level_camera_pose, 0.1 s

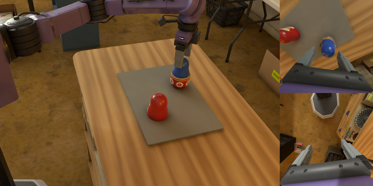R -327 514 403, 0 100 0, 69 0 72, 94. L 179 629 931, 0 100 0, 44 0 90, 74. Base. Camera 768, 3 65 76, 100 -4 0
R418628351500600500569500572094 L545657483500600500544500590074 B500500500

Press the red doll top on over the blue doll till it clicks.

L540649474500600500544500590074
